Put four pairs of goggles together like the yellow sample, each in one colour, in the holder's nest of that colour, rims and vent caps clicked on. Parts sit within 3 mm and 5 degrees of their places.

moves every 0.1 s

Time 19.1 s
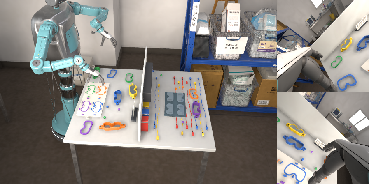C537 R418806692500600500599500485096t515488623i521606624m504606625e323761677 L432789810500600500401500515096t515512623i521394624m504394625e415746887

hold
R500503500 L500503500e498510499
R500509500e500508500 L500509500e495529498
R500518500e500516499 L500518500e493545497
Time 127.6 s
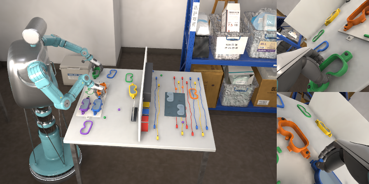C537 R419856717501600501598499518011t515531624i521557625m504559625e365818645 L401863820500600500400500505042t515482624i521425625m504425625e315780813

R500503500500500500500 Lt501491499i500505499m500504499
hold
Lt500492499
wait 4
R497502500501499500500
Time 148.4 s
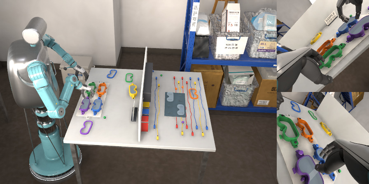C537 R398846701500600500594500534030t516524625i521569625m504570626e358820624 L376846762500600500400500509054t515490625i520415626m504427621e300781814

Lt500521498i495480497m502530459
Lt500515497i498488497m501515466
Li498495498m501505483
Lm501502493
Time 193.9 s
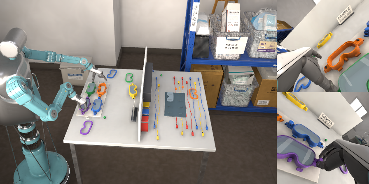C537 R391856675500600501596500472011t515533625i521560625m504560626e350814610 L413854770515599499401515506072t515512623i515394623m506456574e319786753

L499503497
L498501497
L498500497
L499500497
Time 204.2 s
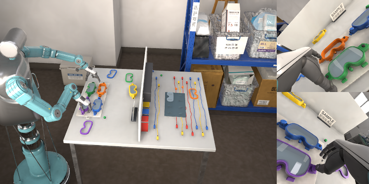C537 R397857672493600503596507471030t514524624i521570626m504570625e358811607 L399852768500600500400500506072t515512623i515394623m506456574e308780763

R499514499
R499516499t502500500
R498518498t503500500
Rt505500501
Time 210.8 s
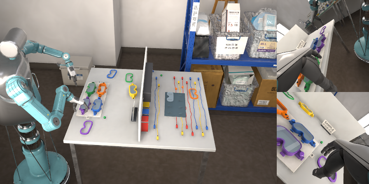C537 R391846659500600500600500503060t515509625i521584626m504584625e361812586 L356847753500600500443500582072t515512623i515394623m506456574e281773772

L465496488499522500500
L476497492499515500500
L488499496500507501500
L496500499500503501500
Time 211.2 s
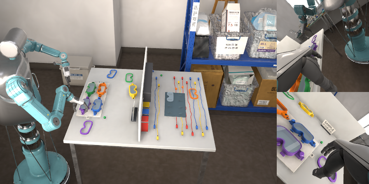C537 R391846659500600500600500503060t515509625i521584626m504584625e361812586 L348846751500600500459500591072t515512623i515394623m506456574e276770773

L500500500
hold
hold
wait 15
B500499500
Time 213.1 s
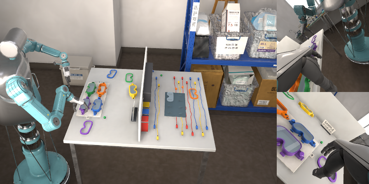C537 R391846659500600500600500503060t515509625i521584626m504584625e361812586 L348846751500600500460500592072t515512623i515394623m506456574e277770773

B499494503
B497485507
B494475512
B492465516
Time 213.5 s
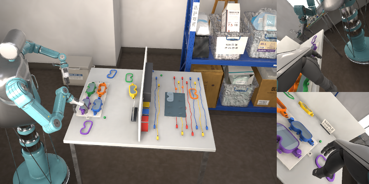C537 R391846654500600500600500505060t515509625i521584626m504584625e363812582 L346846744500600500457500590072t515512623i515394623m506456574e275770767

B491457520
B490450524
B489444527
B488439529
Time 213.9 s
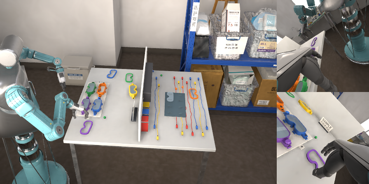C537 R394846639500600500599500513060t515509625i521584626m504584625e370812566 L342846725500600500451500587072t515512623i515394623m506456574e270770744

B487435530
B487434531
B487434531
B487435531
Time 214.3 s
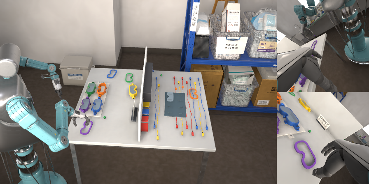C537 R399846620500600500598500522060t515509625i521584626m504584625e382812545 L339846701500600500443500582072t515512623i515394623m506456574e265770713

B488438529
B489442527
B489448525
B490455522
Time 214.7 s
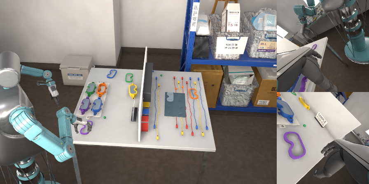C537 R405846604500600500595500530060t515509625i521584626m504584625e395812527 L338846680500600500436500577072t515512623i515394623m506456574e264770685

B492463518
B494472513
B496481509
R500500501 B498491504
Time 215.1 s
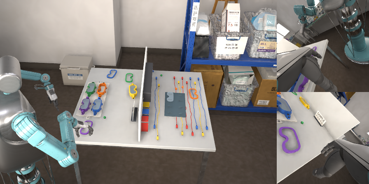C537 R408846596500600500594500533060t515509625i521584626m504584625e401812518 L339846670500600500433500575072t515512623i515394623m506456574e264770671

B500496502
B502494503
B504487506
B506479509
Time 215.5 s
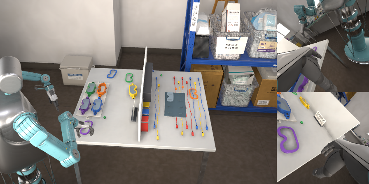C537 R410846596500600500594500535060t515509625i521584626m504584625e404812517 L340846669500600500433500574072t515512623i515394623m506456574e265770668

B508473512
B509467515
B511461518
B512456521
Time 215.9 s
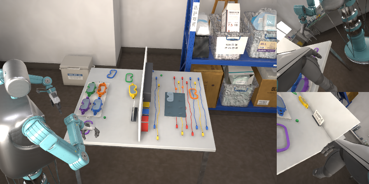C537 R420846591500600500592500539060t515509625i521584626m504584625e417812513 L347846660500600500429500570072t515512623i515394623m506456574e271770657

B514452523
B515448525
B517443527
B518440528
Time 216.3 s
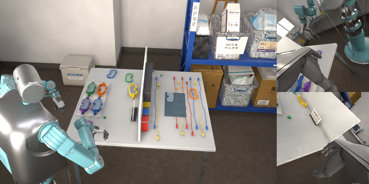C537 R437846585500600500589500546060t515509625i521584626m504584625e439812507 L358846648500600500424500565072t515512623i515394623m506456574e283770640

B519437529
B520434531
B520433532
B520432532
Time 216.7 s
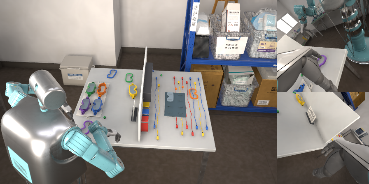C537 R458846579500600500584500554060t515509625i521584626m504584625e467812502 L374846635500600500418500557072t515512623i515394623m506456574e299770620

B521431532
B521430533
B521431533
B520433532
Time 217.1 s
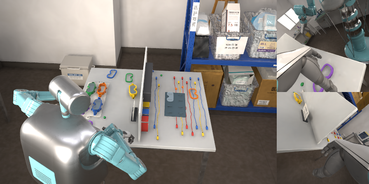C537 R481846575500600500578500562060t515509625i521584626m504584625e497812499 L391846622500600500413500549072t515512623i515394623m506456574e318770600

B520434531
B519436530
B518439528
B517443527
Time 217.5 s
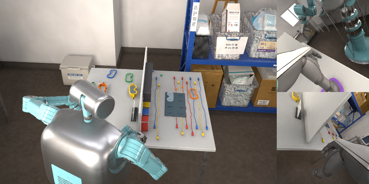C537 R502846574500600500572500569060t515509625i521584626m504584625e525812500 L408846613500600500409500541072t515512623i515394623m506456574e338770583

B516447525
B514452523
B513456521
B511461518
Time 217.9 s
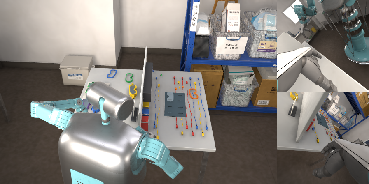C537 R517846574500600500567500574060t515509625i521584626m504584625e547812502 L421846606500600500406500534072t515512623i515394623m506456574e354770572

B509467515
B508473513
B506479510
B504485507
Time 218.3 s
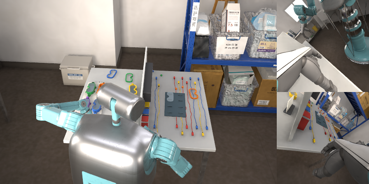C537 R525846575500600500565500576060t515509625i521584626m504584625e559812504 L428846604500600500405500531072t515512623i515394623m506456574e363770566

B502491504
B501496502
B500494503
B500487506
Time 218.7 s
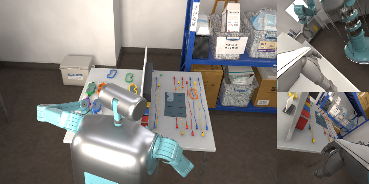C537 R527846575500600500564500577060t515509625i521584626m504584625e562812504 L429847603500600500405500530072t515512623i515394623m506456574e366770564

B500477509
B500468512
B501461516
B501454519
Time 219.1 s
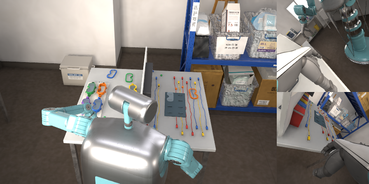C537 R537846572500600500561500580060t515509625i521584626m504584625e573812503 L439846596500600500403500526072t515512623i515394623m506456574e375770556

B501448521
B501443523
B502438526
B502434527
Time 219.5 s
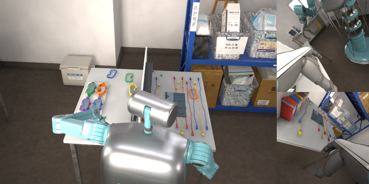C537 R555846568500600500555500584060t515509625i521584626m504584625e595812502 L455846584500600500402500519072t515512623i515394623m506456574e393770541

B502432528
B502431529
B502430529
B502430528
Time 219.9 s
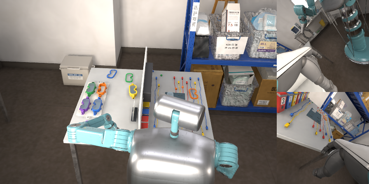C537 R576846565500600500547500588060t515509625i521584626m504584625e622812503 L476846573500600500401500510072t515512623i515394623m506456574e418770524

B502432528
B502434527
B502437526
B501442524
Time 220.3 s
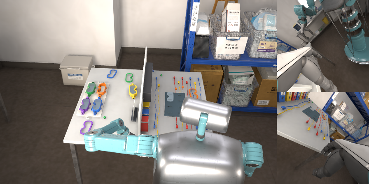C537 R597846564500600500540500592060t515509625i521584626m504584625e648812506 L496846564500600500400500502072t515512623i515394623m506456574e442770510

B501447522
B501453519
B501460517
B500467514
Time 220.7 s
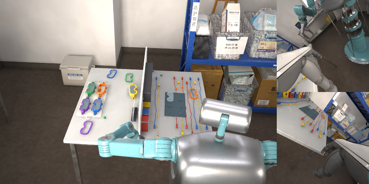C537 R611846564500600500534500594060t515509625i521584626m504584625e666812509 L510846558500600500400500496072t515512623i515394623m506456574e461770501

B500475510
B500483507
B500492504
B501497501
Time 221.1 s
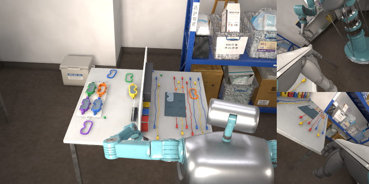C537 R615846564500600500533500595060t515509625i521584626m504584625e673812511 L515846556500600500400500495072t515512623i515394623m506456574e468770498

B504495501
B508488503
B512480506
B516474507
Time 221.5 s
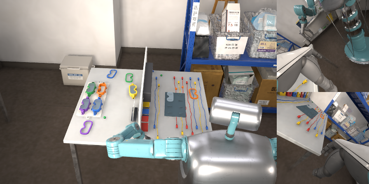C537 R620846568500600500532500595060t515509625i521584626m504584625e677812514 L519846559500600500400500493072t515512623i515394623m506456574e472770500

B520469508
B524464510
B527459512
B529455513
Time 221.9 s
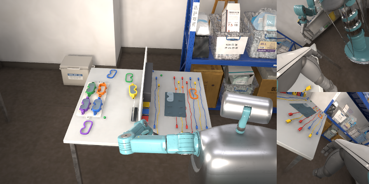C537 R633846580500600500529500596060t515509625i521584626m504584625e691812527 L533846568500600500400500490072t515512623i515394623m506456574e487770506

B532451513
B534448514
B536445515
B538443516
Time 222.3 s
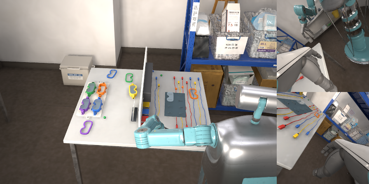C537 R651846597500600500524500597060t515509625i521584626m504584625e711812545 L551846580500600500401500486072t515512623i515394623m506456574e507770516

B539441517
B539440517
B539440517
B539441516
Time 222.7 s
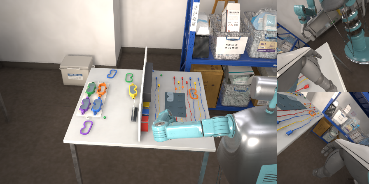C537 R670846616500600500519500598060t515509625i521584626m504584625e732812568 L572846595500600500402500481072t515512623i515394623m506456574e531770528

B538442516
B537443516
B536446516
B534449514
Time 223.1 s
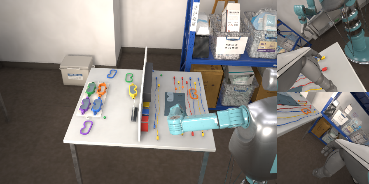C537 R687846636500600500515500599060t515509625i521584626m504584625e752812591 L590846609500600500403500476072t515512623i515394623m506456574e553770542

B531452513
B529456512
B526461511
B522466510
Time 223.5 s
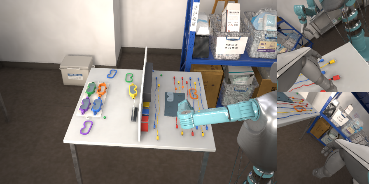C537 R700846651500600499511501599060t515509625i521584626m504584625e767812610 L603846622500600500404500473072t515512623i515394623m506456574e569770553

B519471508
B515476506
B511482505
B507489504
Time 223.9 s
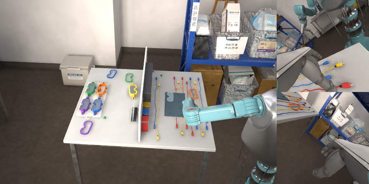C537 R706846659500600499509501600060t515509625i521584626m504584625e774812620 L610846628500600500404500471072t515512623i515394623m506456574e578770559

B503495502
B504499500
B510500500
B519499502
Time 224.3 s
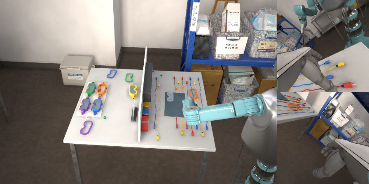C537 R705846662500600500509500600060t515509625i521584626m504584625e775812623 L609846630500600500404500471072t515512623i515394623m506456574e579770561

B529497503
B537496504
B544496504
B550496505
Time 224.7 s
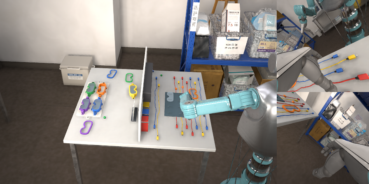C537 R702846679500600500508500600060t515509625i521584626m504584625e772812639 L606846646500600500405500470072t515512623i515394623m506456574e577770575

B556496506
B561495506
B565495506
B567495507
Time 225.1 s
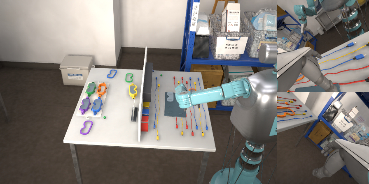C537 R695846706500600500506500600060t515509625i521584626m504584625e766812666 L600846671500600500405500468072t515512623i515394623m506456574e572770598

B569495507
B570495507
B569495507
B567495507
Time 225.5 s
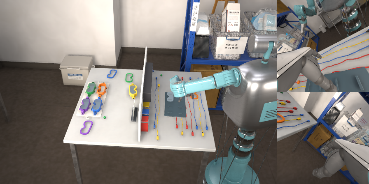C537 R687846735500600500504500600060t515509625i521584626m504584625e759812697 L593846698500600500406500466072t515512623i515394623m506456574e566770625

B564495506
B560495506
B556495506
B550496505
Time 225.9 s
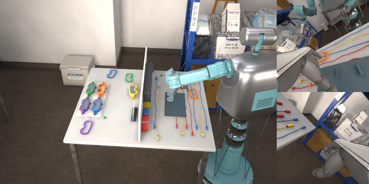C537 R679846761500600499502501600060t515509625i521584626m504584625e752812724 L586846722500600500407500464072t515512623i515394623m506456574e561770649

B543497504
B535497503
B527498503
B519498502
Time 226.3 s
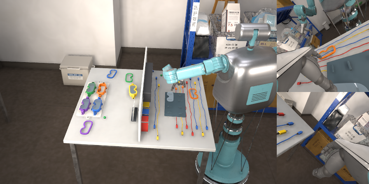C537 R675846775500600499501501600060t515509625i521584626m504584625e747812741 L582846735500600500407500463072t515512623i515394623m506456574e557770663

B511499501
hold
hold
hold
